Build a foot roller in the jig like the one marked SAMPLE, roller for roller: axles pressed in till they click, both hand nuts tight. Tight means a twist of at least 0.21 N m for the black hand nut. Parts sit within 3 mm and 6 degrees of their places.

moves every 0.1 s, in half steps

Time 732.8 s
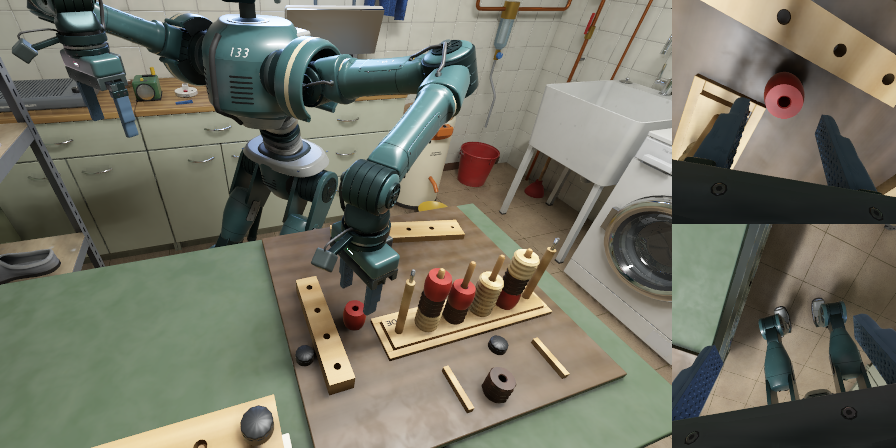C538 R396571413500600500418500558110e350527472 L513616348501600500445500584056e550539410

L500540500
L499550498
L499544498498500501460
L499526498498500501460
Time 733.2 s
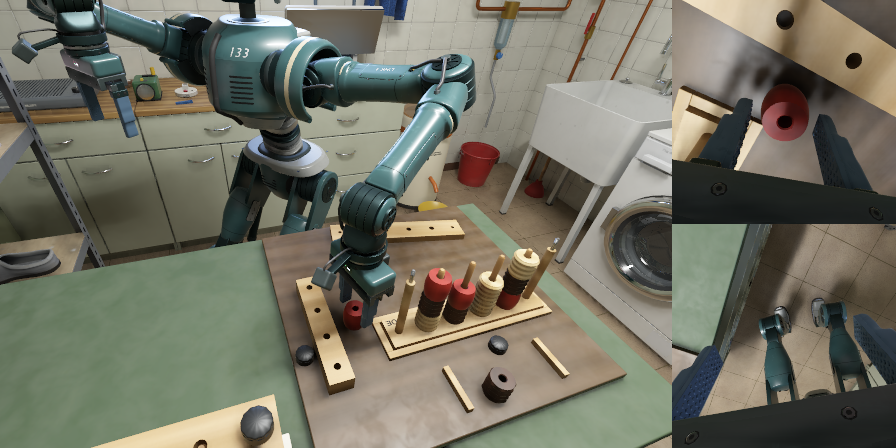C538 R396571413500600500418500558110e350527472 L513626348500600500445500584047e550544409

L500510500500500500460
L500502500500500500460
L500502500500500500490
L500502500500500500490
L500502500500500500490
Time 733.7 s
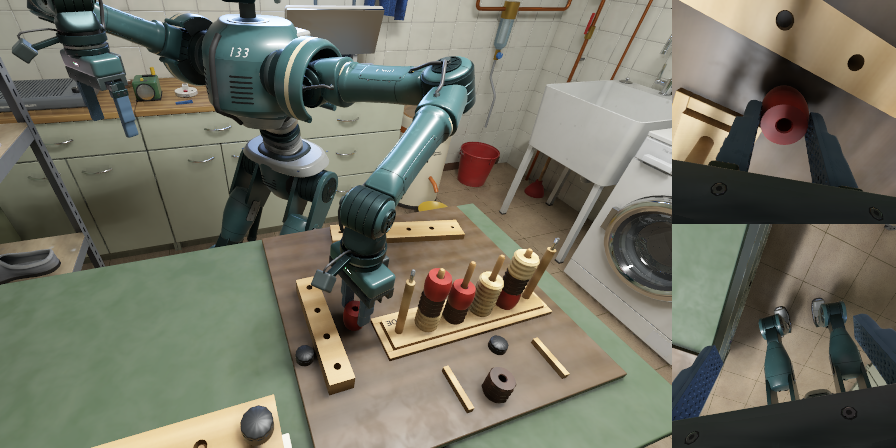C538 R396571413500600499418500558110e350527472 L513626348500600500445500584037e550545408

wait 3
L500482500
L501460502
L508432502
L518414508
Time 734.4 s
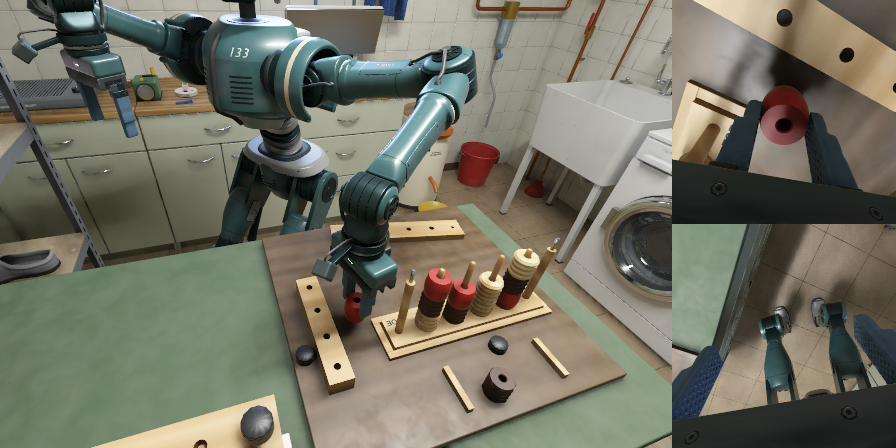C538 R396571413500600500418500558110e350527472 L514619349500600500445500584037e550540410

L532406512
L544408516
L556420521
L567426524
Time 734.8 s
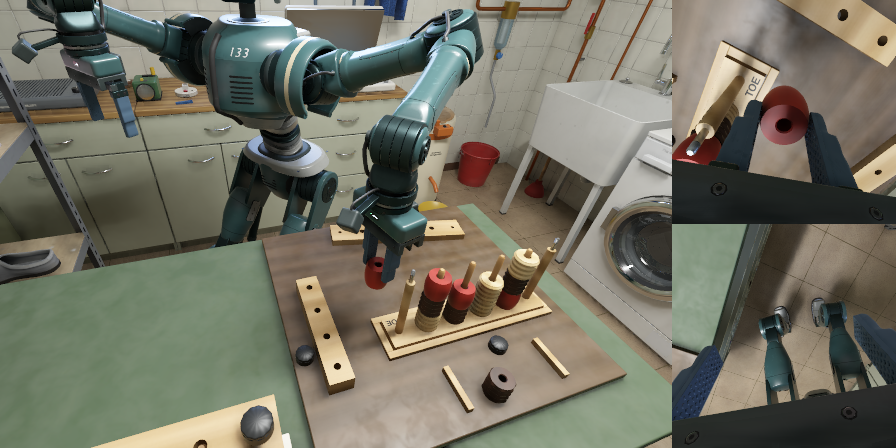C538 R396571413500600500418500558110e350527472 L522600352500600500445500584037e551528419

L574432524
L577434522
L581440516
L585452507
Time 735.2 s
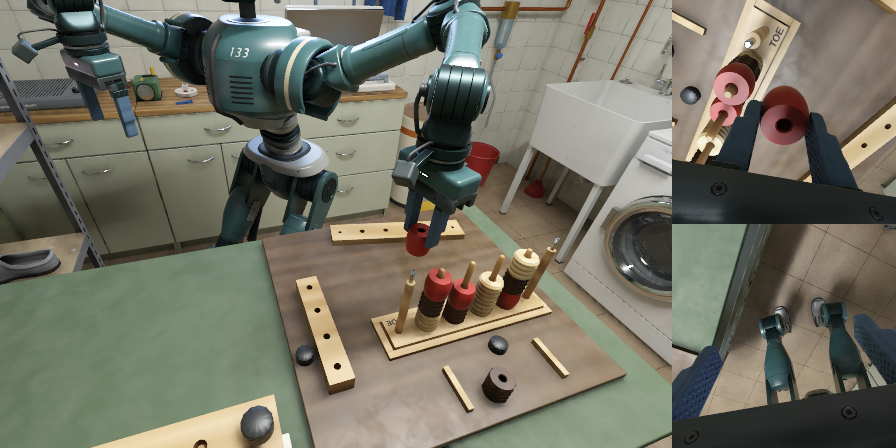C538 R396571413500600500418500558110e350527472 L538586356500600500445500584037e553522430

L587474487
L583496471
L563512466
L541516472
